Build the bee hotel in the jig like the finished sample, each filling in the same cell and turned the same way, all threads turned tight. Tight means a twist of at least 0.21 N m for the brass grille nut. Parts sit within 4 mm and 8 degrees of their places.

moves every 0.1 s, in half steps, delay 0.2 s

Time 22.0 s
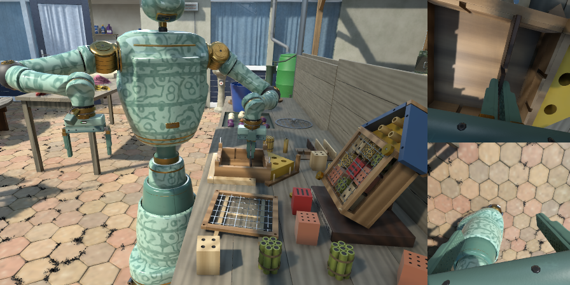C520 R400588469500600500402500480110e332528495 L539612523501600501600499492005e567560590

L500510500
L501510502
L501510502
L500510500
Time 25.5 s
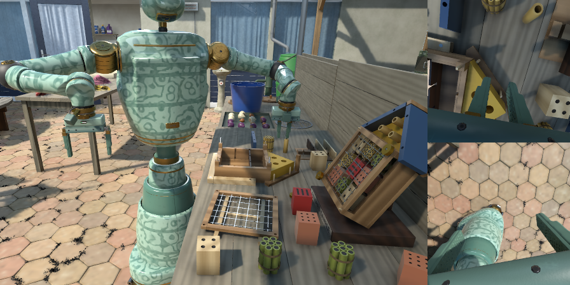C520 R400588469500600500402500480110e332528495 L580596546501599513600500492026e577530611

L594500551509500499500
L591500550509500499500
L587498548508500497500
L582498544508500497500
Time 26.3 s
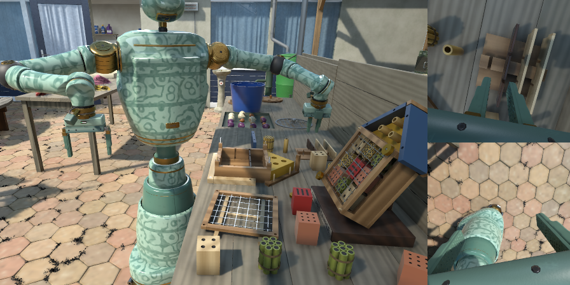C520 R400588469500600500402500480110e332528495 L617595567501597524600501493026e577527613

hold
hold
L500516507
L503536515
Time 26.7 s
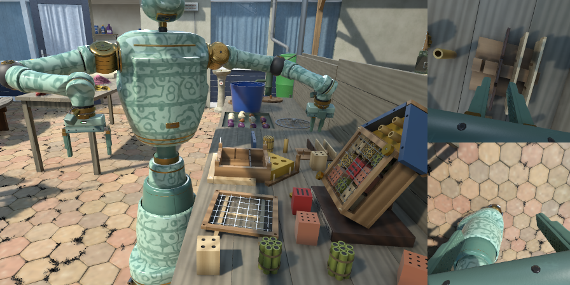C520 R400588469500600500402500480110e332528495 L618595567501597524600501493026e577528612

L503558515
L501570512e492538498
L500572507501502497500
L499564503
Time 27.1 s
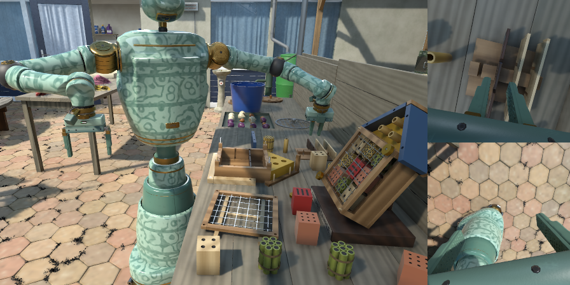C520 R400588469500600500402500480110e332528495 L618605569501597524600501493026e576532612

L498550501
L498536501500500500500
L500518500
hold
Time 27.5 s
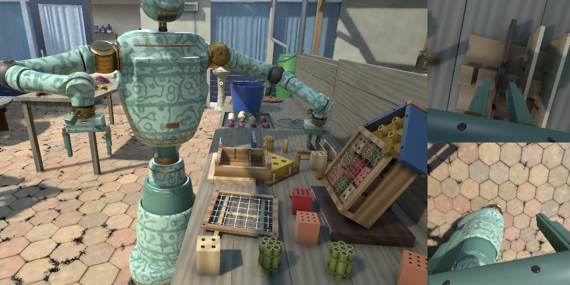C520 R400588469500600500402500480110e332528495 L618618570502597525600500492026e575540610

hold
hold
hold
L500500500500500500474
L500496500
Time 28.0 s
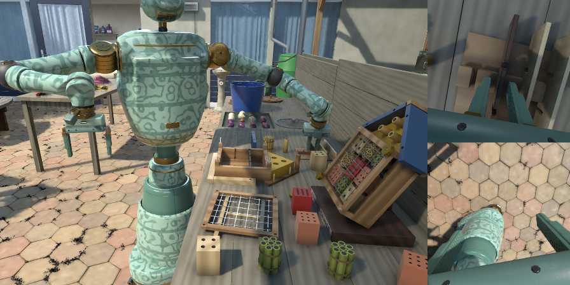C520 R400588469500600500402500480110e332528495 L618619570502597525600500492026e575540609

L498482501
L499464503
L500440500
L500420500
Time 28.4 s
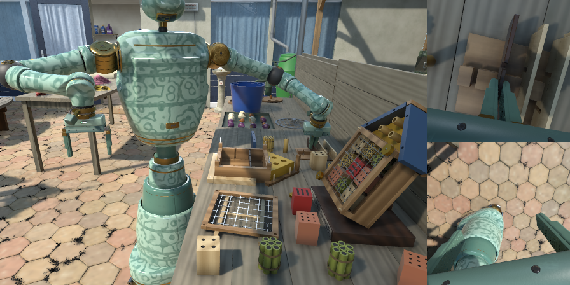C520 R400588469500600500402500480110e332528495 L618615570502597525600500492005e575538611

L496406498
L487402494
L461420480
L430446467
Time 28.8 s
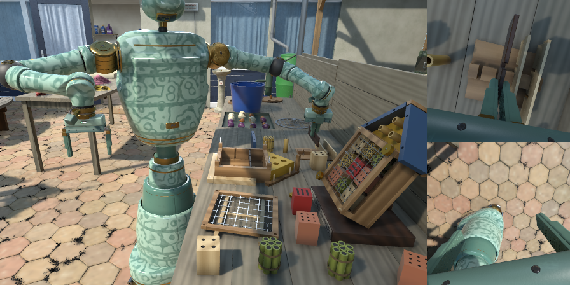C520 R400588469500600500402500480110e332528495 L617596569503597524600499492005e577526614

L411474460
L404492456
L401500452
L401500452
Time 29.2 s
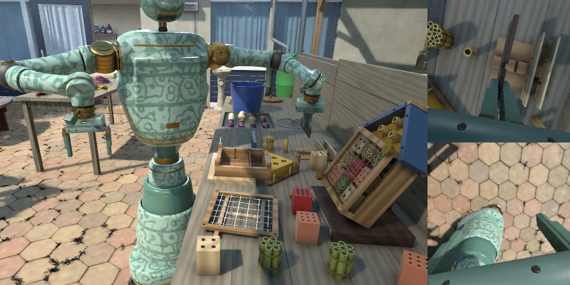C520 R400588469500600500402500480110e332528495 L600589561503597525600499492005e577522615

L401500452
L401500452
L400498453
L403498454
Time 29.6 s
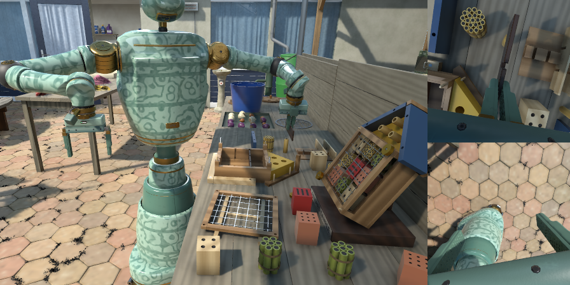C520 R400588469500600500402500480110e332528495 L576589550502597525600500493005e577531609

L403500454
L403500454
L403498454
L403498454498500501500
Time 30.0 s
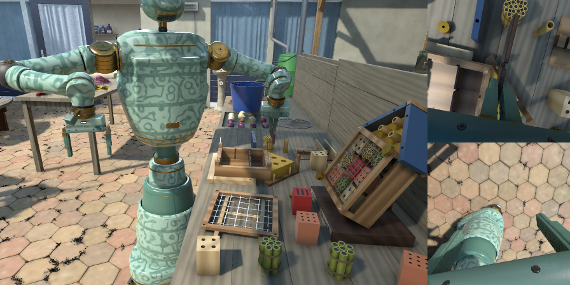C520 R400588469500600500402500480110e332528495 L558590541502597525600500492005e577540597

L403498454
L404500456
L408506458
L418518463
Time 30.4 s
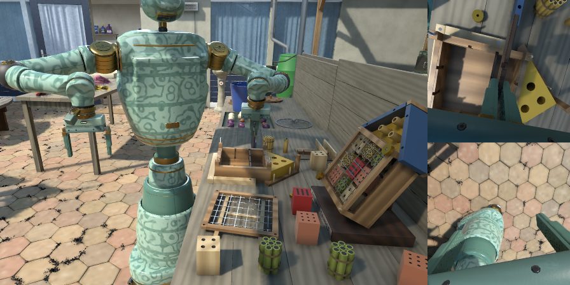C520 R400588469500600500402500480110e332528495 L537590531502597524600500492005e574544578

L442536474
L466550484
L485550495e476546504
L496540501e482538512
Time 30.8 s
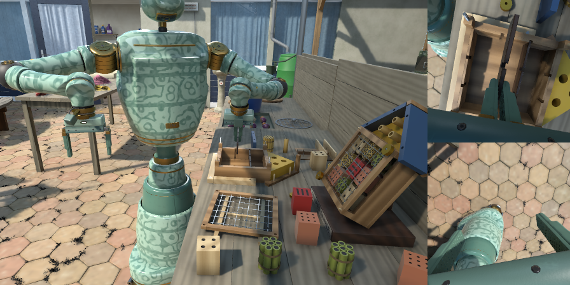C520 R400588469500600500402500480110e332528495 L524597524502597525600500492005e568550567

L501524502
hold
hold
hold
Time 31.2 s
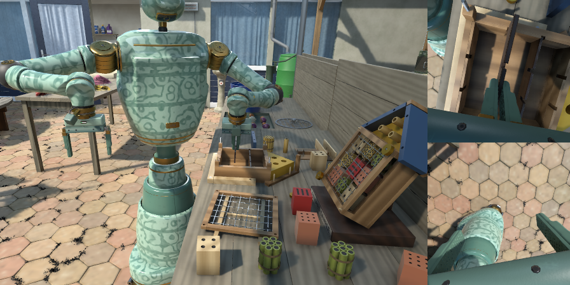C520 R400588469500600500402500480110e332528495 L524603524502597524600500492005e565556569

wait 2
L498502501
L497506499501500497500
L498510501
L500512500
L501512502
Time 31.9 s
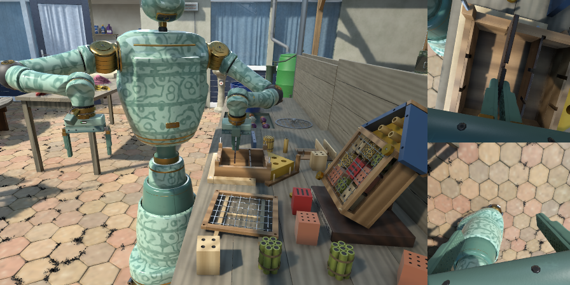C520 R400588469500600500402500480110e332528495 L524603524503597524600499492005e565556569

L499510503
L498510501
L500510500
L500510500
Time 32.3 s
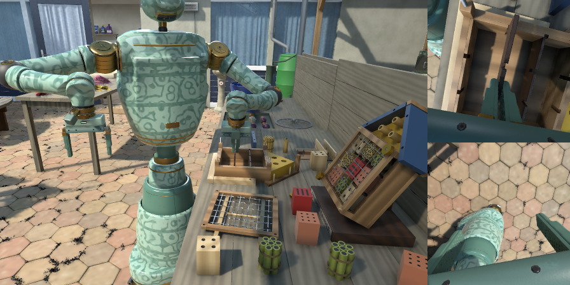C520 R400588469500600500402500480110e332528495 L524606524503597524600499492005e564558569

L498510501
L498510501
L500510500
L500512500
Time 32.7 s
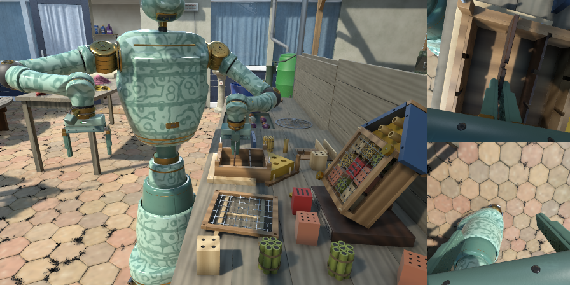C520 R400588469500600500402500480110e332528495 L524609524503597524600499493005e563560570

L500512500
L500510500
L498510501
L499510503
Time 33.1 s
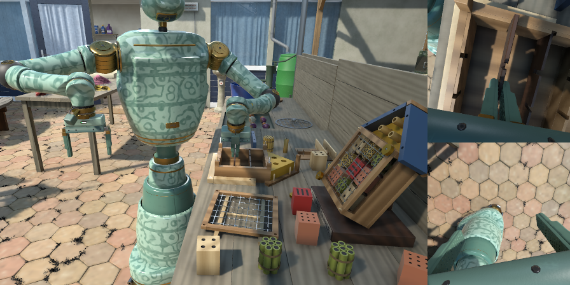C520 R400588469500600500402500480110e332528495 L524611524503597525600499492005e562561571

L501510502e493514507
L500510500
L500512500
L500512500
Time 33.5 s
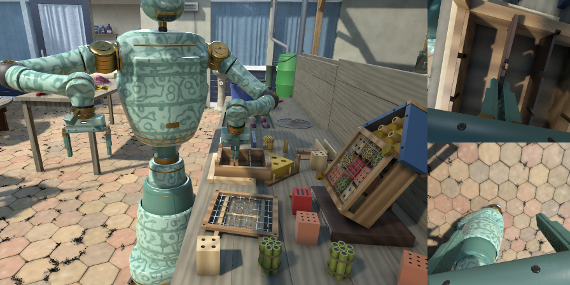C520 R400588469500600500402500480110e332528495 L524614524503597525600499492005e561564572

L498510501
L498510501
L500510500
L500510500
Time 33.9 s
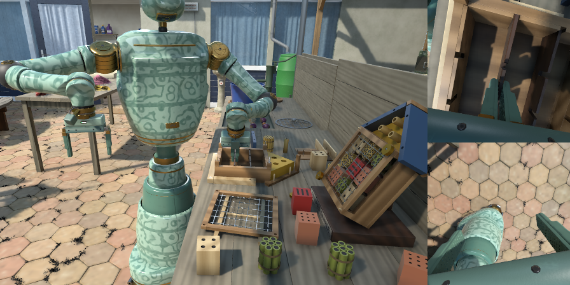C520 R400588469500600500402500480110e332528495 L524616524503597524600499492005e560565572

L498510501
hold
L500500500
hold
